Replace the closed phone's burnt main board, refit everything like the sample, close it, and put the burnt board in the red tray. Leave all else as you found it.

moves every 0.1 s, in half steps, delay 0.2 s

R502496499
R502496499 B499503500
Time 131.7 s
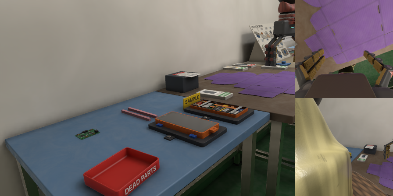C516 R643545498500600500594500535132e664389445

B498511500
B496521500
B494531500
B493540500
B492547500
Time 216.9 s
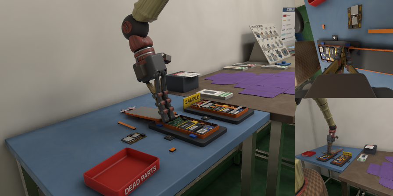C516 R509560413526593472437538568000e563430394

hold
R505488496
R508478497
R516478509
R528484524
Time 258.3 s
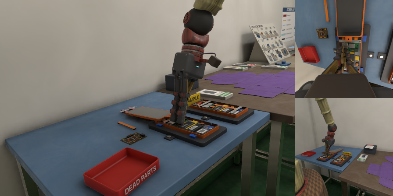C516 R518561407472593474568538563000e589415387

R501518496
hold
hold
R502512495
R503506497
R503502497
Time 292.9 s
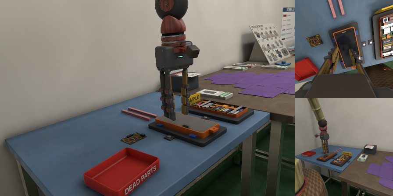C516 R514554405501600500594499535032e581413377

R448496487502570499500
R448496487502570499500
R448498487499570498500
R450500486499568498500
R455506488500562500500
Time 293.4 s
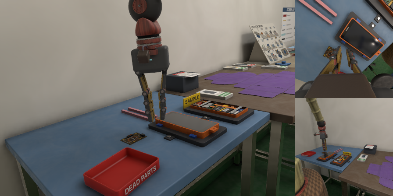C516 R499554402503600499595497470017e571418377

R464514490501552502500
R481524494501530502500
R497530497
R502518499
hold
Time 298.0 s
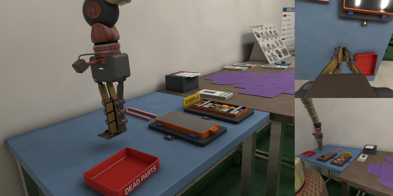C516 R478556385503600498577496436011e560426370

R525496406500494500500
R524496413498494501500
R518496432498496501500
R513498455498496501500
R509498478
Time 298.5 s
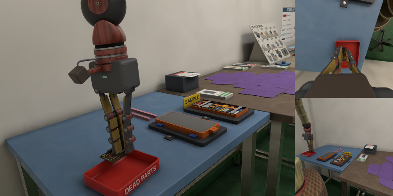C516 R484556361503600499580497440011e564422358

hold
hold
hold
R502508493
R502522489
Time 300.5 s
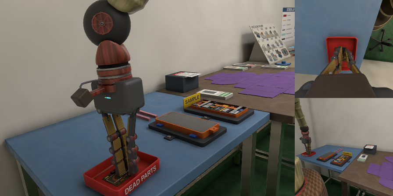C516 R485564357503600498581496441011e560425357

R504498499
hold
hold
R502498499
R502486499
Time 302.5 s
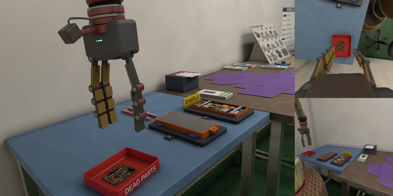C516 R485539356503600498581496441070e571415357

hold
hold
hold
hold
hold
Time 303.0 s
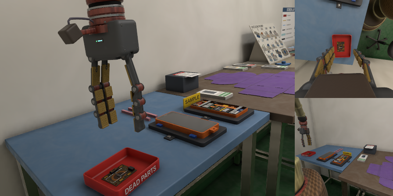C516 R485539356503600498581496441070e571415357

done
